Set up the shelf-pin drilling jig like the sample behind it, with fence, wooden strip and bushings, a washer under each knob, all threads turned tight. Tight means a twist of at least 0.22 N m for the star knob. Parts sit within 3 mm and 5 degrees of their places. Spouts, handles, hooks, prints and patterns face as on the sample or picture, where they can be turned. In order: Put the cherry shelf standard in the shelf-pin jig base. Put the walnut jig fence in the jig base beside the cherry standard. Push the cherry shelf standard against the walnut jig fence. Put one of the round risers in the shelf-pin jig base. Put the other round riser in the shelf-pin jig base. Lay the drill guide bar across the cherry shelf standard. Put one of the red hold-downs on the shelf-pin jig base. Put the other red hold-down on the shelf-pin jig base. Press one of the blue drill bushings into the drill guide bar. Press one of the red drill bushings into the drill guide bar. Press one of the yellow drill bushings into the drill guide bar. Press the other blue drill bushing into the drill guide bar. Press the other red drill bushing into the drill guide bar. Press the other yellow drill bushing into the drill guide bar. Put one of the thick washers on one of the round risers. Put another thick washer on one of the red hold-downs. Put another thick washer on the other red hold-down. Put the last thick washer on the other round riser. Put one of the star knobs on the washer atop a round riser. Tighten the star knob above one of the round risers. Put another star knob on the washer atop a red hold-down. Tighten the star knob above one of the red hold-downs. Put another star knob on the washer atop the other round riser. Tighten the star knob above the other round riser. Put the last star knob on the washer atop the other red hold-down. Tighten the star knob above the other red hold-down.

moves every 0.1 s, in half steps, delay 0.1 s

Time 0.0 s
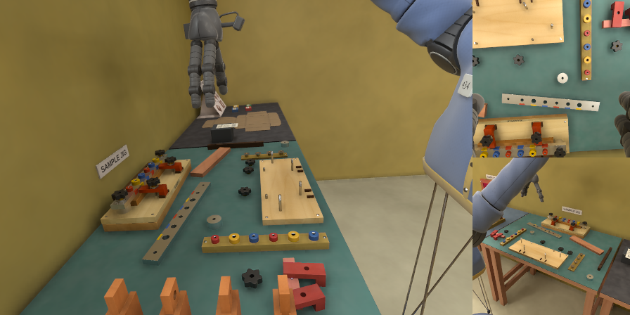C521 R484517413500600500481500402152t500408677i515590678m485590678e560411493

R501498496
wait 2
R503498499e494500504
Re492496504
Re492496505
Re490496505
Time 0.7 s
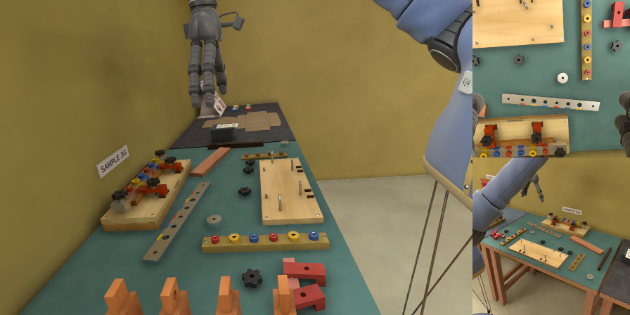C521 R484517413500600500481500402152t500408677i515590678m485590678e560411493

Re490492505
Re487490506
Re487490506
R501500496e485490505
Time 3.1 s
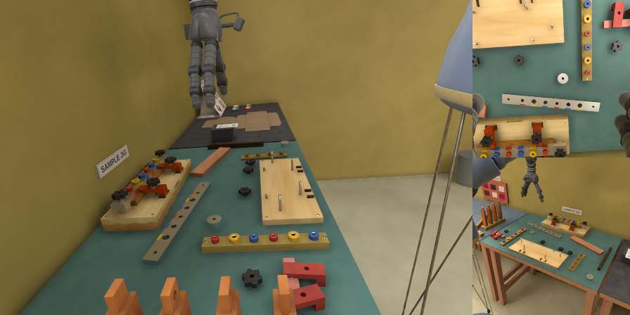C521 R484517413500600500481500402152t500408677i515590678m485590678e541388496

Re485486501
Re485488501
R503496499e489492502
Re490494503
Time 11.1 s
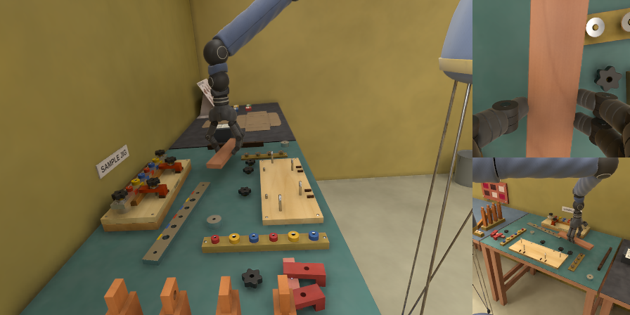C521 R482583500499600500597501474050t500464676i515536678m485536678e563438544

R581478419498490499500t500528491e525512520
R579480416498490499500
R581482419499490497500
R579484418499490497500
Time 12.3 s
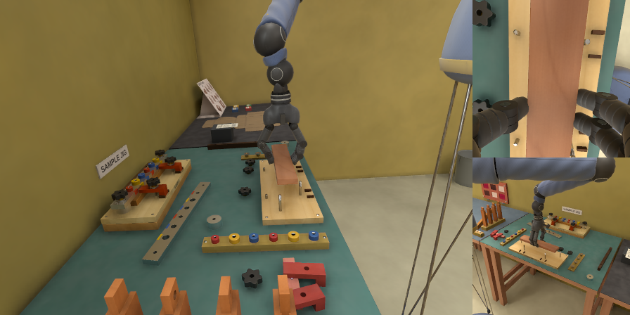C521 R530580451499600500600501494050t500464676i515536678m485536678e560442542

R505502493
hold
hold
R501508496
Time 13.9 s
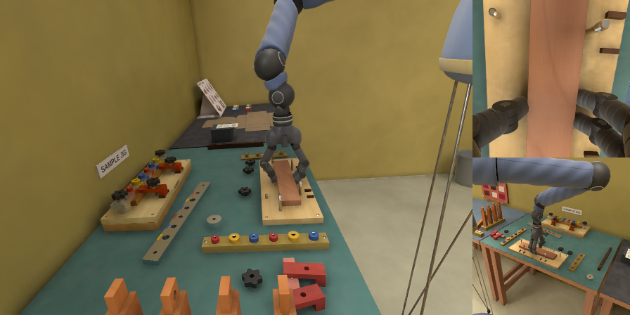C521 R530595450500600499600500495050t500464676i515536678m485536678e557453539

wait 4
R503498499
hold
hold
hold
Rt500514497i500488498m500488498
Rt500499500i500499500m500499500
Rt500499500i500501500m500501500
R501498498t500498500i500503500m500503500
Rt500498500i500504500m500504500
Rt500497500i500504500m500504500
hold
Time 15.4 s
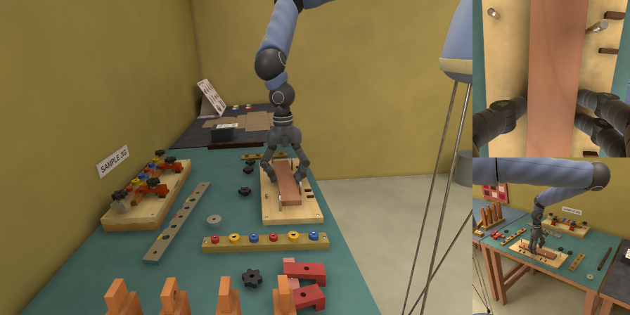C521 R531595450500600499600500495056t500461676i515539678m485539678e557453539

R501494498t500504500i500495500m500495500
R500476500500502500500t500512500i500488500m500488500
R499458508500504500500i500488500m500488500
R486450538500516500500t500504499i500497499m500497499e538464535
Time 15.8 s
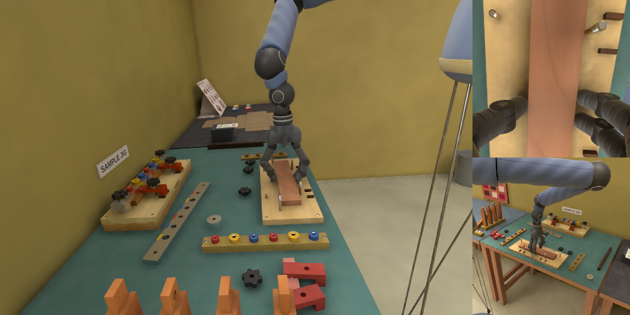C521 R530593450500600499600500494053t500462677i515537678m485537678e557452540

R476454568500528500500t500506499i500495499m500495499e556460546
R469462585500534500500t500506499i500495499m500495499
R467472590500538500500t500504501i500496501m500496501
R465480590500538500500t500503501i500496501m500496501
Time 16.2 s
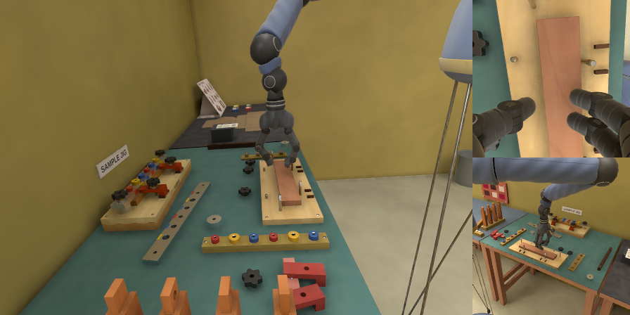C521 R525583466500600499596500473033t500473676i515528677m485528677e571443551

R465484590502538501500t500502501i500496501m500496501e555488535
R466486588502538501500t500506499i500495499m500495499e547486528
R465486590502538501500t500518493i500486495m500486495
R465488590502538501500t500500501i500499500m500499500
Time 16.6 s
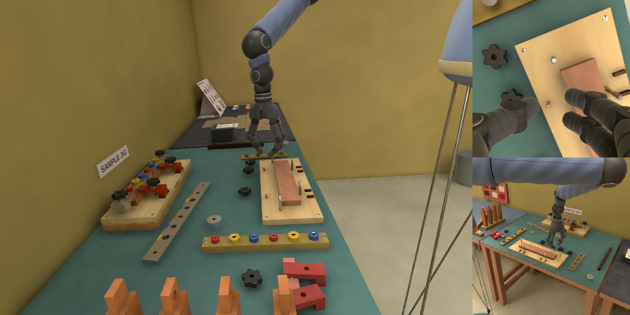C521 R517580486500600498584500446024t500477676i515524678m485523678e582441557

R467492590502538501500t500495501
R467494590502538501500
R465494590500538500500t500496501e526498511
R466496588502538501500e514500507
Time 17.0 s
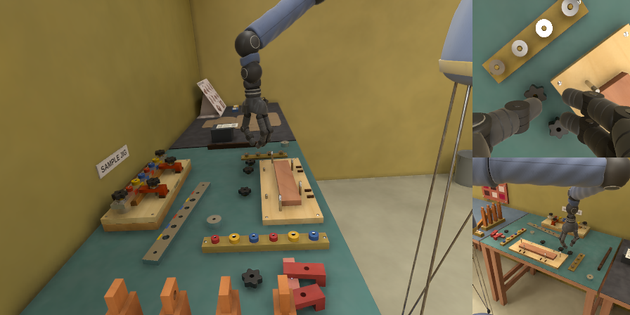C521 R510579504500600499568499427023t500477676i515522678m485522678e588441560

R465498590502538501500e513502505
R465500590502538501500e509510503
R465500590502538501500e502508501
R468504588502536501500e496512499
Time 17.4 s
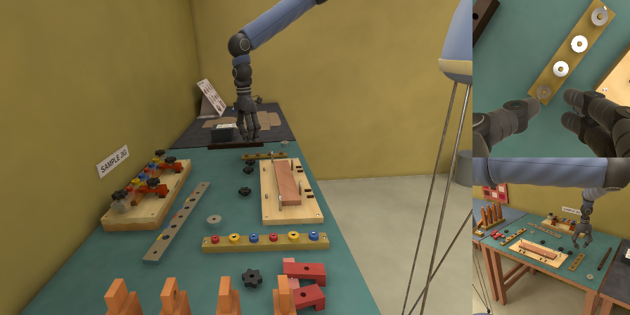C521 R502579524499600499544499410025t500476677i515523678m485523678e591441561

R468506588502536501500e491514497
R468510588502538501500e488516493
R465512590502538501500e478518490
R466520588502536501500
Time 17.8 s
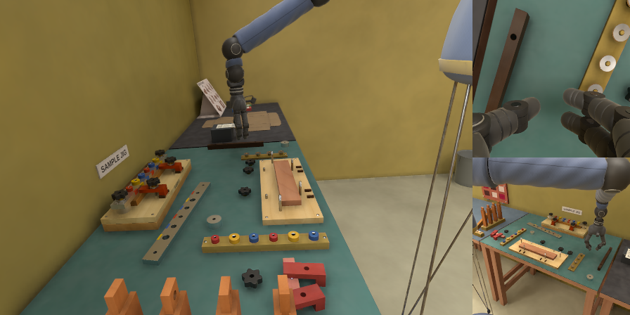C521 R495581544500600499517499402025t500476677i515523678m485523678e590443561

R471530581502534501500
R480532556504524501500
R489528530504514501500
R497514509
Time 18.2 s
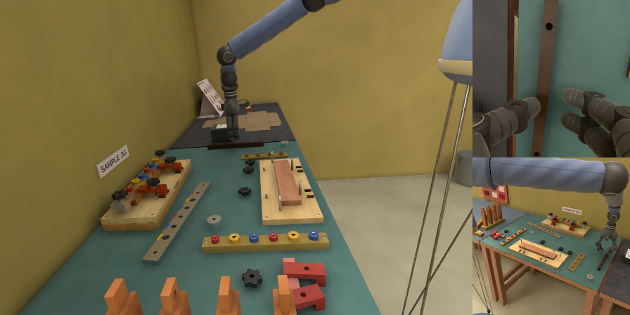C521 R488588561500600499494499400025t500476677i515523678m485523678e585448558

hold
hold
hold
R501498498
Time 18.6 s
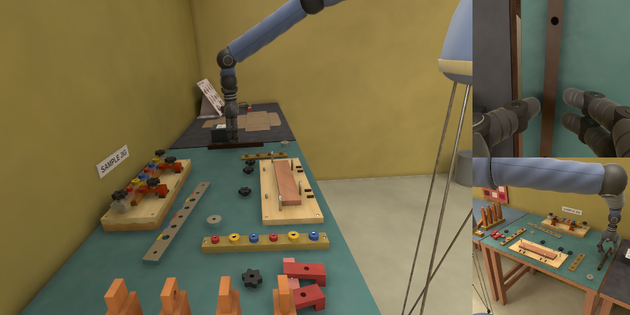C521 R488590562499600500491500400025t500476677i515523678m485523678e584450558

R503504499
R503512499
R504520501
R503524499
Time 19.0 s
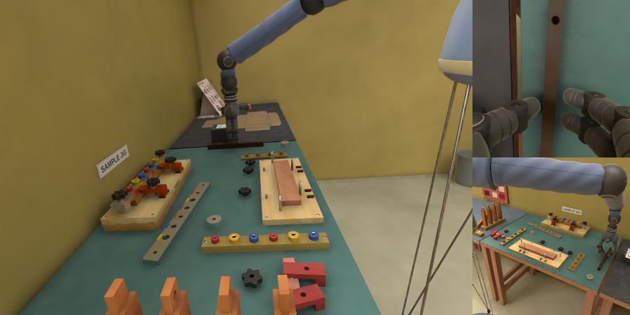C521 R488592563499600500491500400025t500476677i515523678m485523678e584451557

R503524497
R501516498
R501508498t500505500i500495500m500495500
R503502499
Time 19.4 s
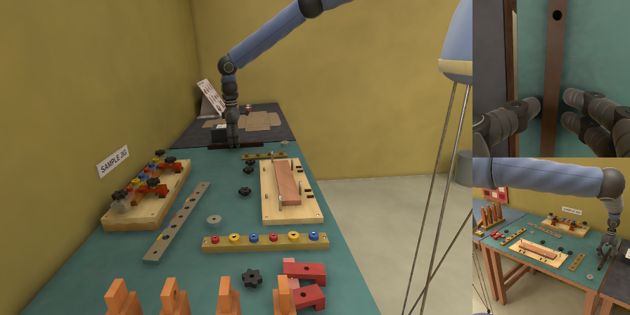C521 R488598563499600500491500400025t500476677i515523678m485523678e582454556

Rt500505500i500495500m500495500
Rt500505500i500495500m500495500
R501496496t500505498i500496499m500496499
Rt500517493i500487495m500487495
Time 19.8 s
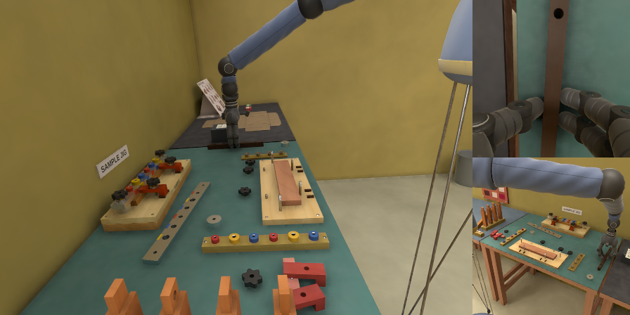C521 R488598563499600500491500400016t500480677i515519679m485518678e583454556

Rt500527486i500479490m500480490
R503488497t500527486i500478490m500478490
R505472493500498500500t500529485i500476490m500476490e498486499
R507458475500490500500i500476490
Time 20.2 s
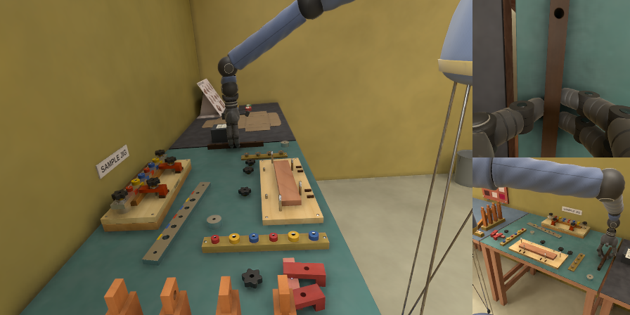C521 R488598563499600500491500400012t500483676i515517678m485517678e583454556

R513450447500480500500
R519454424500470500500i500476489m500476489
R522460410500464500500
R523470406500464500500
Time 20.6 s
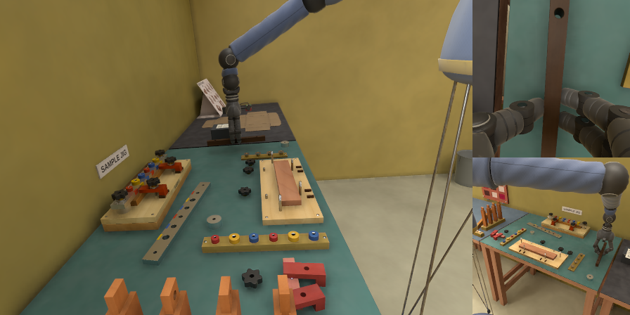C521 R491588551498600500509500400011t500483676i515517678m485517678e587446559

R521478406498462499500e494484498
R521482406499462497500
R520482403499462497500
R524484404498462499500
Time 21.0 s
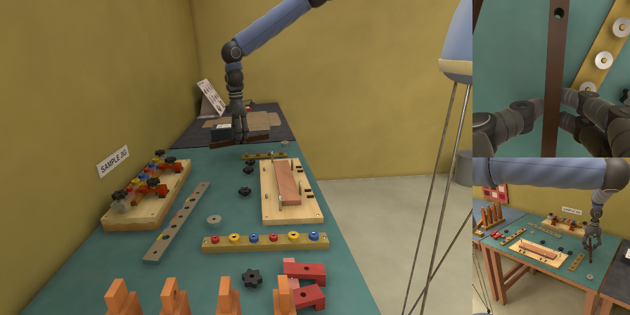C521 R495584530499600500537500407011t500483676i515517678m485517678e586443559

R523486408500462500500e482492491
R523488406500462500500e472494488
R521490406498464499500e471496487
R524492404498462499500
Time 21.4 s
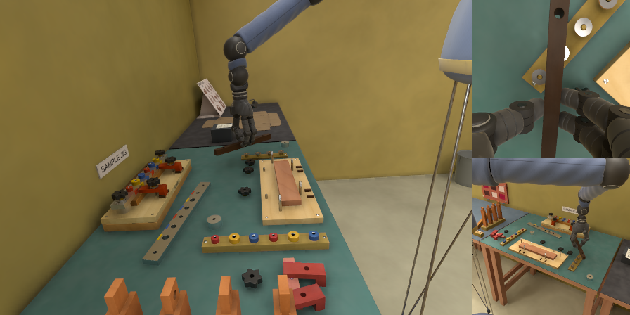C521 R499582513499600500559501419011t500483676i515517678m485517678e583441557

R523492406498462499500
R523496406501462498500
R521496406501462498500e458498476
R521498406498464499500e458500474
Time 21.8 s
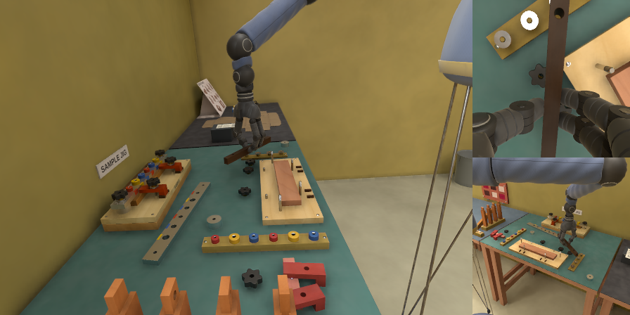C521 R504581493499600500579501439011t500483676i515517678m485517678e576441554

R523500406498464499500e457506472
R523502406500462500500e452506468
R523504406500462500500e449506465
R523508408498464499500
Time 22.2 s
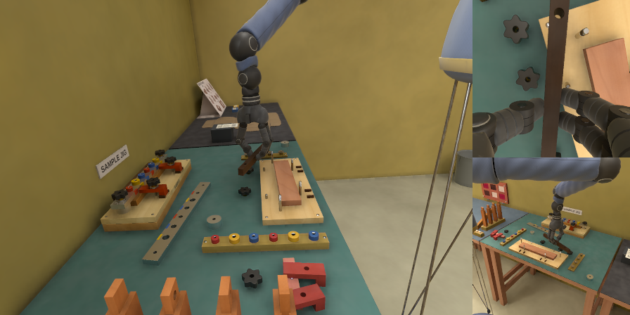C521 R509582473500600500593500464011t500483676i515517678m485517678e566441547

R522514410498464499500
R517518423500470500500
R513522447500480500500
R508518471498488499500
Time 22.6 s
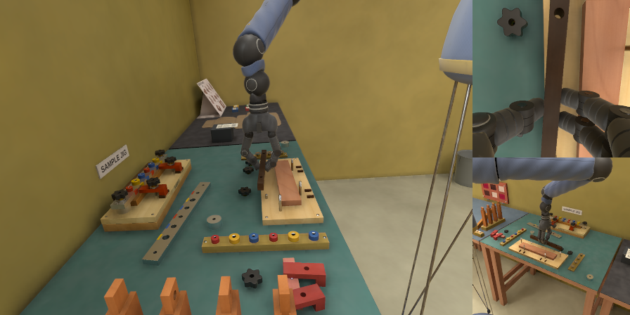C521 R513586453500600500600500491011t500483676i515517678m485517678e553445536

R504506489
hold
R503496499
hold
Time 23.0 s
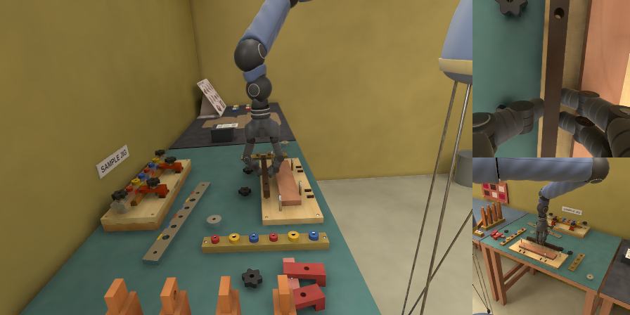C521 R514588451500600499600500494011t500483676i515517678m485517678e552446536

R501500496
R499502496501500498500
R499504497501500496500
R501506498
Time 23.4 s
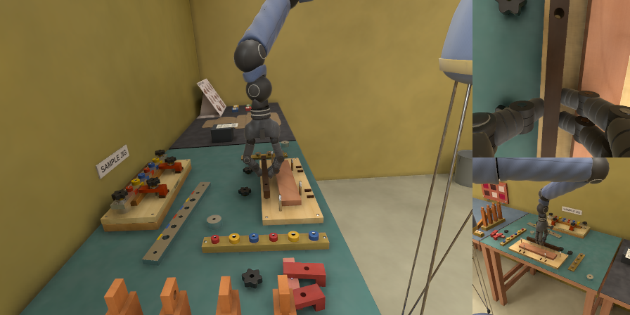C521 R514589451501600499600499494011t500483676i515517678m485517678e552447535

R501506496499500497500
R501506496e497500497
R501508498e497502497
R501508498
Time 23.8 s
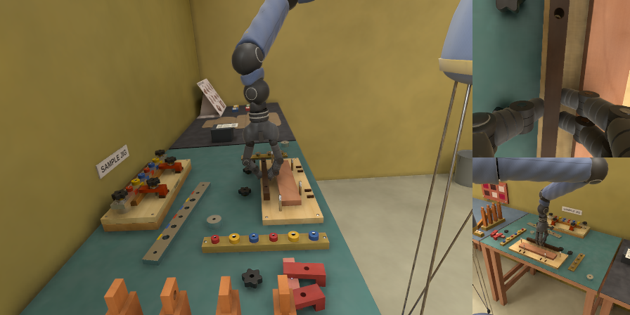C521 R514591450503600499600497494011t500483676i515517678m485517678e551447534

R503508499
R503506499
R503506499
R501508498
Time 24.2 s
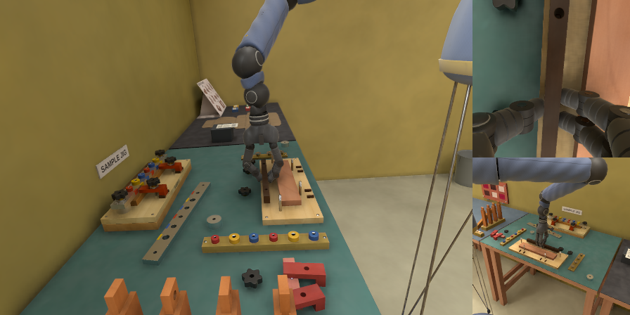C521 R514593451503600499600497494011t500483676i515517678m485517678e550448534

R501506496
hold
R501498498
hold
